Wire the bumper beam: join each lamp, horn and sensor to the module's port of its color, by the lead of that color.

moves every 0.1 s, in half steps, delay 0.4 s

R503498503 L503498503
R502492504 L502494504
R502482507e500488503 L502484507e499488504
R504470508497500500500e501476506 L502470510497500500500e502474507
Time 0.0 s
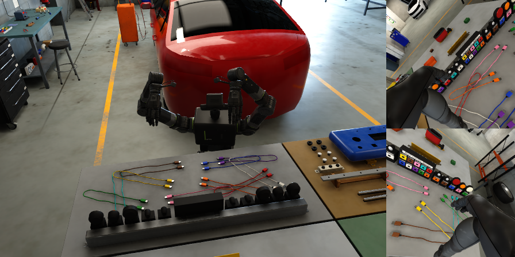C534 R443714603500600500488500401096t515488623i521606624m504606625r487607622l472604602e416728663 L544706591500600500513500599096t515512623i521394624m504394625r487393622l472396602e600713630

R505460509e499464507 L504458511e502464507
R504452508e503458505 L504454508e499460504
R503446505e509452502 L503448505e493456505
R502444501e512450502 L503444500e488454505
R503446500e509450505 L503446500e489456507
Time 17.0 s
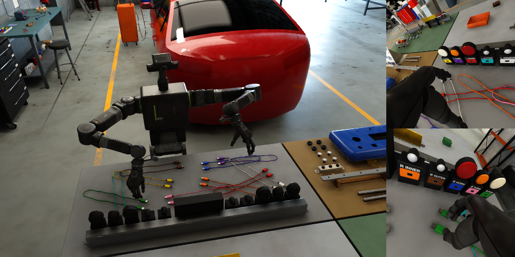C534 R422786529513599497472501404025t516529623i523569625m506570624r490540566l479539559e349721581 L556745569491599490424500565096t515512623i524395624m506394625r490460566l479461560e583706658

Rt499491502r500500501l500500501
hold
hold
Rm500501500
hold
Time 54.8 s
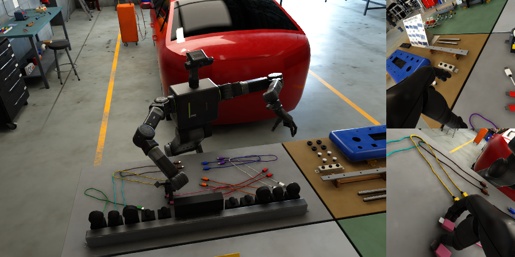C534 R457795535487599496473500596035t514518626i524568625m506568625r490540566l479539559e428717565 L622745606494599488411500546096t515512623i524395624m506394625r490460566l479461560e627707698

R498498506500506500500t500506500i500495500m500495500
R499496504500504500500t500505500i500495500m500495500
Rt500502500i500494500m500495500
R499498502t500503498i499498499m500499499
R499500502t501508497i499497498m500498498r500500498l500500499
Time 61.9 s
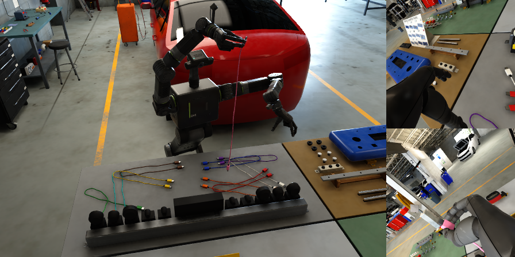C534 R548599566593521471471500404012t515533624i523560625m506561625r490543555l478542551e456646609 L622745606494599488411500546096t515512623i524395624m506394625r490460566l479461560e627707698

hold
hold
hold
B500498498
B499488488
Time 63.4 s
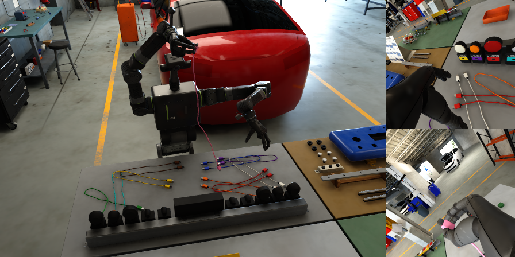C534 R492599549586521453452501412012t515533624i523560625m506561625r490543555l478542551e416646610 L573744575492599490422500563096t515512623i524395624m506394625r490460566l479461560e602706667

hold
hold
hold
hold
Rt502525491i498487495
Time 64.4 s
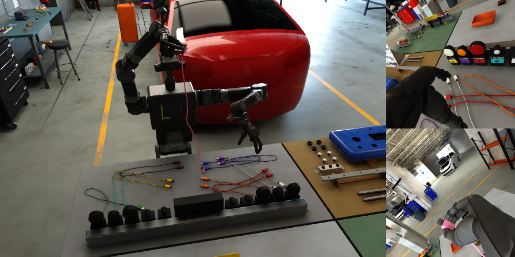C534 R485599549584521450449500414012t514533624i523560625m506561625r490543555l478542551e406646613 L566745571491599490425500566096t515512623i524395624m506394625r490460566l479461560e594707659

hold
hold
hold
hold
Rt504525490
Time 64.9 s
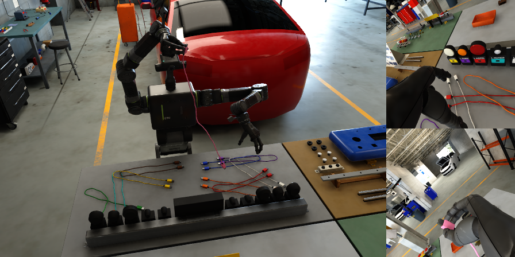C534 R485599549584521450449500414012t514533624i523560625m506561625r490543555l478542551e406646613 L566745571491599490424500566096t515512623i524395624m506394625r490460566l479461560e594707659

hold
hold
hold
hold
hold
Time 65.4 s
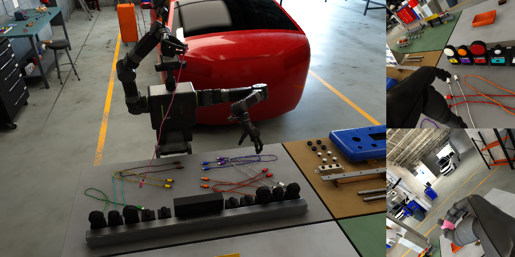C534 R486599549584521450449500414012t514533624i523560625m506561625r490543555l478542551e406646613 L567745571491599490424500566096t515512623i524395624m506394625r490460566l479461560e594707659

hold
hold
hold
hold
hold
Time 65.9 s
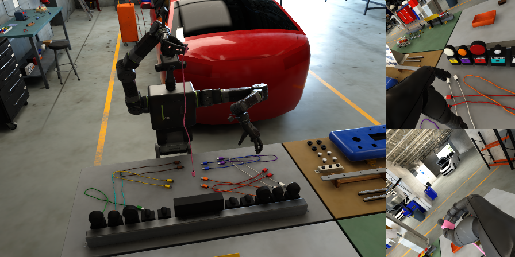C534 R486599549584521450449500414012t514533624i523560625m506561625r490543555l478542551e406646613 L567745571491599490424500566096t515512623i524395624m506394625r490460566l479461560e594707659

hold
hold
hold
hold
hold
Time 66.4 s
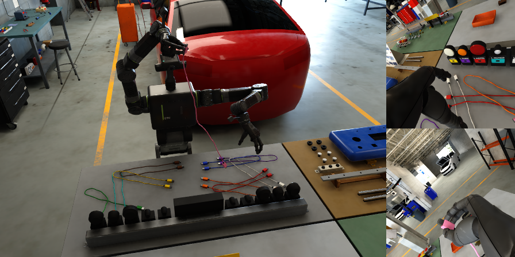C534 R486599549584521450449500414012t514533624i523560625m506561625r490543555l478542551e406646613 L567745571491599490424500566096t515512623i524395624m506394625r490460566l479461560e594707659

hold
hold
hold
hold
hold
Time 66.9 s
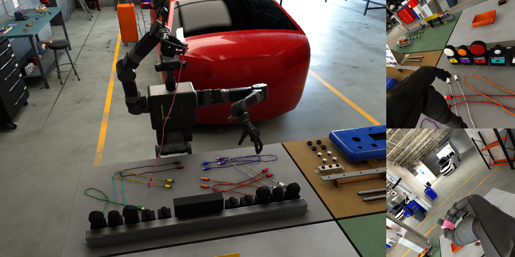C534 R486599549584521450449500414012t514533624i523560625m506561625r490543555l478542551e406646613 L567745571491599490424500566096t515512623i524395624m506394625r490460566l479461560e594707659

hold
hold
hold
hold
hold
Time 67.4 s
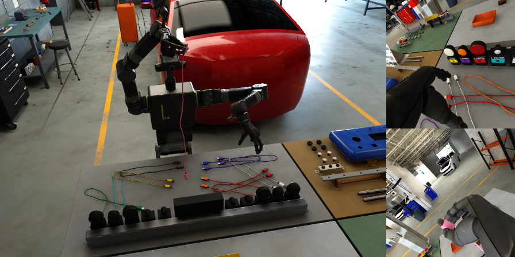C534 R486599549584521450449500414012t514533624i523560625m506561625r490543555l478542551e406646613 L567745571491599490424500566096t515512623i524395624m506394625r490460566l479461560e594707659

hold
R484500500500502500500
R470500499500504500500
R446500497500508500500
R429500495500512500500
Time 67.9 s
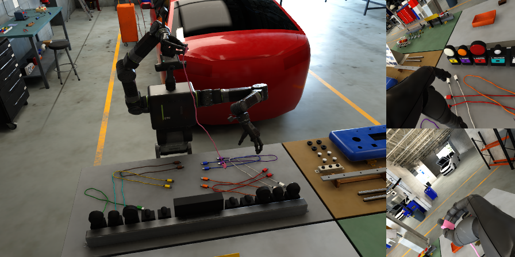C534 R486599549584521450449500414012t514533624i523560625m506561625r490543555l478542551e406646613 L567745571491599490424500566096t515512623i524395624m506394625r490460566l479461560e594707659

R417500494500514500500
R416502495500514500500
R414502494500514500500
R414502494500514500500
R414502494500514500500
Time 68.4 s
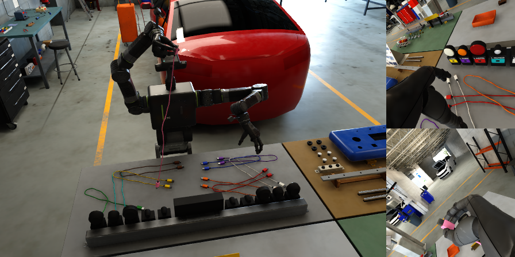C534 R474599548580521444443500418012t514533624i523560625m506561625r490543555l478542551e399646613 L567745571491599490424500566096t515512623i524395624m506394625r490460566l479461560e594707659

R414502494500516500500
R414502494500516500500
R415504492502514501500
R415504492502514501500e460518495
R414502494500514500500
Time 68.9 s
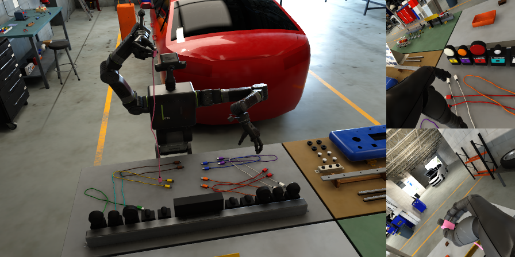C534 R452600546572521434433499426012t514533624i523560625m506561625r490543555l478542551e384648614 L567745571491599490424500566096t515512623i524395624m506394625r490460566l479461560e594707659

R414502491501514498500
R415504492500516500500e464518499
R423510493500514500500e465524492
R434520495500512500500
R454540496
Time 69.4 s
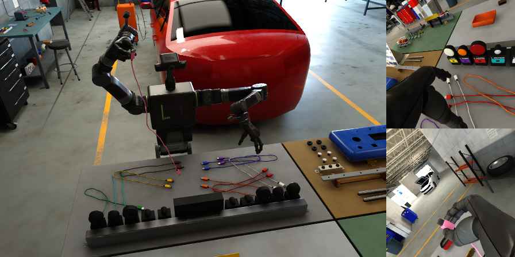C534 R430601544563521425424499435012t514533624i523560625m506561625r490543555l478542551e373652615 L567745571491599490424500566096t515512623i524395624m506394625r490460566l479461560e594707659

R472558500500504500500
R480576509502502501500
R479586522506502502500
R471596541509500505500
R463600555511500506500
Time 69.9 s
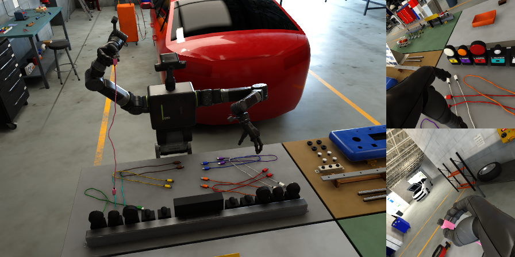C534 R413608543555521420418500443012t514533624i523560625m506561625r490543555l478542551e363658614 L567745571491599490424500566096t515512623i524395624m506394625r490460566l479461560e594707659

R455604564512500507500
R455606564514498509500
R456608560515500510500e441564537
R461608551515502510500
R470610527518504512500
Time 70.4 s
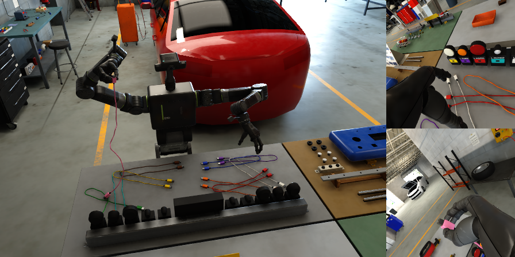C534 R406632552553527420417500444012t514533624i523560625m506561625r490543555l478542551e347671617 L567745571491599490424500566096t515512623i524395624m506394625r490460566l479461560e594707659

R480614496523508514500
R488620467527512515500t505525490i498487495
R494622451528514516500e500516484
R498624443530514517500e507506479
R498624443530516517500e512500473
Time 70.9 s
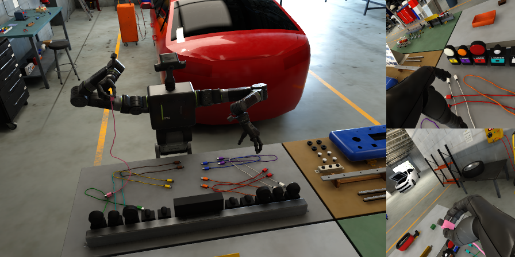C534 R396662564549542424416500446012t514533624i523560625m506561625r490543555l478542551e333687624 L566745571491599490424500566096t515512623i524395624m506394625r490460566l479461560e594707659

R496624445530516514500e517498467
R496622445530516514500
R495622444529516511500
R496624442529516511500
R496624442531516510500
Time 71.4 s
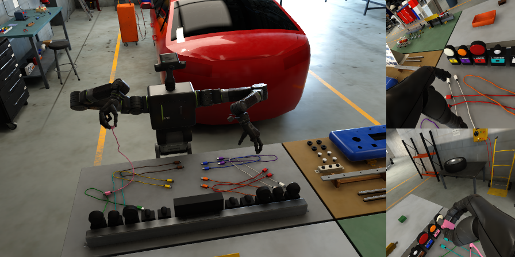C534 R394695552532566432409500458012t515533624i523560625m506560625r490543555l478542551e333692620 L566745571491599490424500566096t515512623i524395624m506394625r490460566l479461560e594707659

R495624444531516510500e541504441
R495624444531516510500e545506439
R495622444532516508500
R497622441530514507500
R500618435529512506500
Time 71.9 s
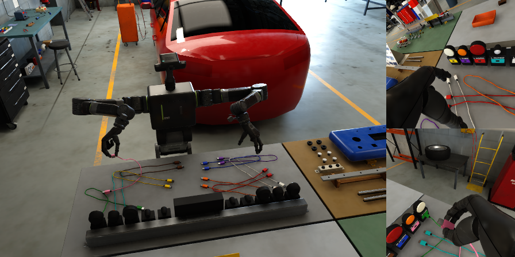C534 R392729537515585450404500471012t515533624i523560625m506560625r490543555l478542551e340693607 L566745571491599490424500566096t515512623i524395624m506394625r490460566l479461560e594707659

R504612426527508505500
R508602421526504503500
R510592422519500503500
R510580428511498499500t503525490
R509562442
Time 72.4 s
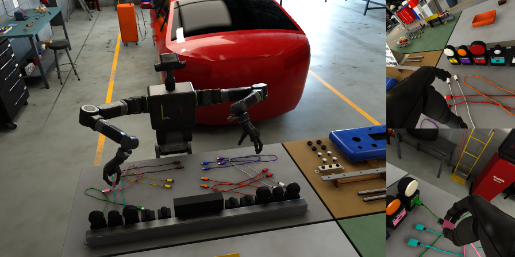C534 R391762522504597475401500484012t515533624i523560625m506560625r490543555l478542551e354698590 L566745571491599490424500566096t515512623i524395624m506394625r490460566l479461560e594707659

R506544455501498498500
R504522470
R503508481498498499500
R501500493
R500498500498500499500
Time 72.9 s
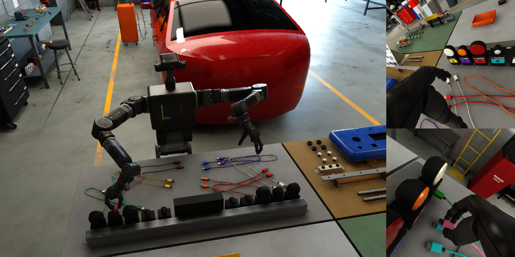C534 R393784504503599488401501484012t515533624i523560625m506561625r490543555l478542551e372711576 L567745571491599490424500566096t515512623i524395624m506394625r490460566l479461560e594707659

R499498502
hold
hold
R499498494
R502496488
R503496481
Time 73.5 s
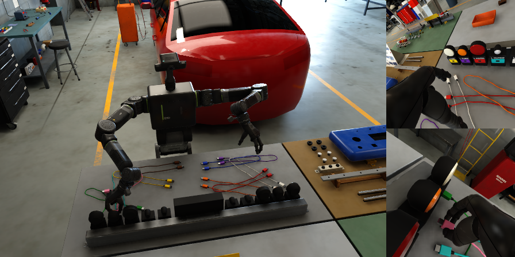C534 R394786501504599488401502483012t515533624i523560625m506561625r490543555l478542551e376714574 L567745571491599490424500566096t515512623i524395624m506394625r490460566l479461560e594707659

R504496477
R504498477
R503498481
R502498488
R501498493
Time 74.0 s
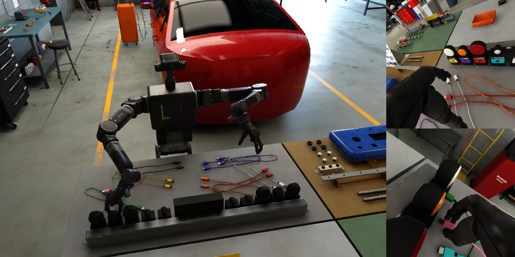C534 R394786498504599488401502483012t515533624i523560625m506561625r490543555l478542551e378715574 L567745571491599490424500566096t515512623i524395624m506394625r490460566l479461560e594707659

R501498496
hold
hold
hold
R501500496496500499500
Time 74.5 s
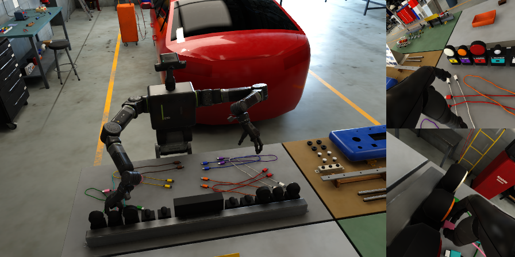C534 R395786494504599488401502483012t514533624i523560625m506561625r490543555l478542551e383716572 L566745571491599490425500566096t515512623i524395624m506394625r490460566l479461560e594707659

R502500494493500499500
R502498494496500499500
R501498496501500498500
R501498498503498500500
R502498501
hold
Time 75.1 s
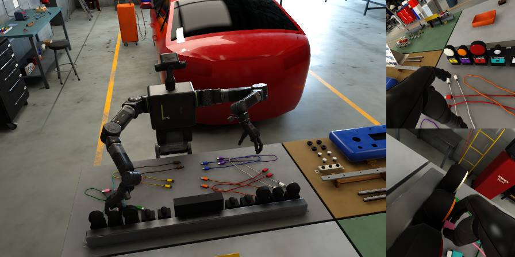C534 R395786493504599485401501484012t514533624i523560625m506561625r490543555l478542551e383716572 L566745571491599490424500566096t515512623i524395624m506394625r490460566l479461560e594707659

R500498500500500500500
hold
hold
Rt503519493i499490496m500491496
Rt501507498i500496499m500497499
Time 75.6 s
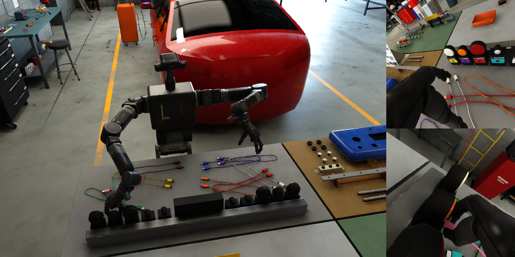C534 R395786493504599487401501483012t514533624i523560625m506561625r490543555l478542551e384716572 L566745571491599490424500566096t515512623i524395624m506394625r490460566l479461560e594707659

Rt500499500i500501500m500501500
Rt500499500m500501500
Rt500498500i499502500m500502500
Rt500498500i500502500m500502500
Rt500496500i500504500m500504500
Rt500497500
Ri500502500m500501500r500499501l500500501
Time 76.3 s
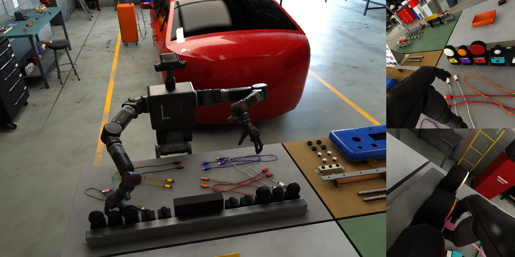C534 R395786493504599487401501483016t514531624i524562625m506562625r490543555l478542551e384717572 L567745571491599490424500566096t515512623i524395624m506394625r490460566l479461560e594707659

Rt501499500r500498504l500499504
R496498505l500499503
R495500512t501500500r500498506l501498505
R494500523r500499504l500500503
R492500535500502500500m501501500l500500503
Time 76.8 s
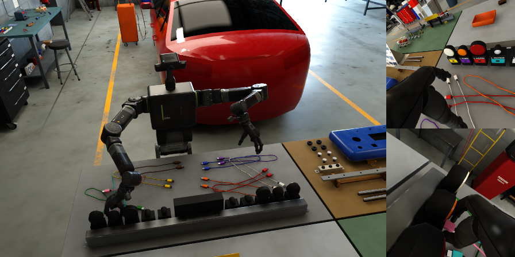C534 R396786493504599487401501483024t514528624i523566625m506566625r490543556l478542551e384716572 L567745571491599490424500566096t515512623i524395624m506394625r490460566l479461560e594707659

R491500539500502503500r500500502l500500502
R492500538r500500502
R494500529r500500502l501500501
R495500519r500500502l501500501
Rr500500502
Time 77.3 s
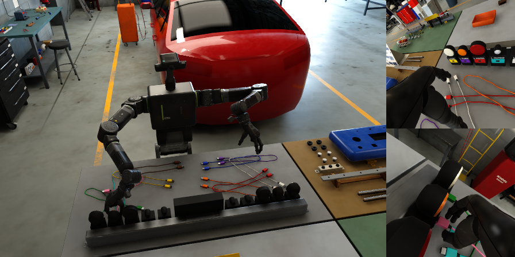C534 R395786498503599487401501484024t515527624i523566625m506566625r490541563l478540557e380715573 L567745571491599490424500566096t515512623i524395624m506394625r490460566l479461560e594707659

hold
Rl500499501
hold
R500498500t500505500i500495500m500495500
hold
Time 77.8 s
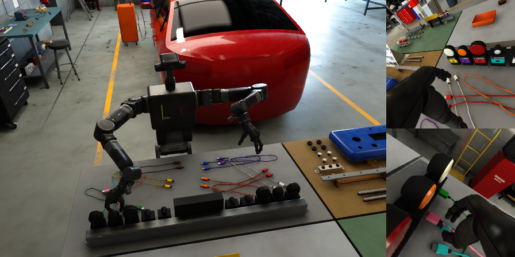C534 R394787503502599487401500484024t515527624i523566625m507566625r490540566l479540559e375714575 L567745571491599490424500566096t515512623i524395624m506394625r490460566l479461560e594707659

R501498498t500505500i500495500m500495500
R503498497t500505500i500494500m500495500
Rt500504500i500495500m500495500
R500498500t500504500i500494500m500494500
R498498499t500505500i500494500m500494500
R500498497t500505500i500494500m500494500
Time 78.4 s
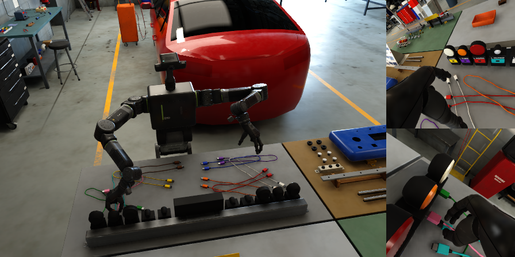C534 R394787503502599487401500484014t515533624i523561626m507561625r490540566l479539560e375714575 L567745571491599490424500566096t515512623i524395624m506394625r490460566l479461560e594707659

R501498493t500505500i500498500m500494500
R501496486t500507499m500493499
R504496480t501507499i500498499m499496499
R505494478t504519493i498489496m499492495r500500499l500500499
R508492478t507534485i496482493m498485491r500500497l501500497
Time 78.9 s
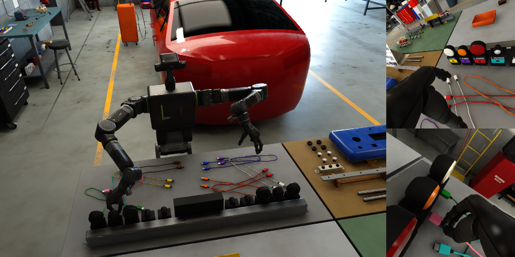C534 R394787502502599487401500484002t514537625i524554626m507553626r490540566l479539560e376714574 L566745571491599490424500566096t515512623i524395624m506394625r490460566l479461560e594707659

R509492476t509543477i494477490m497480487
Rr500500497l501501497
R511496486496498499500t509542477r500500497l501501497
R511498493r500500497
R506498502t509541477m497480487r500500497l500500498
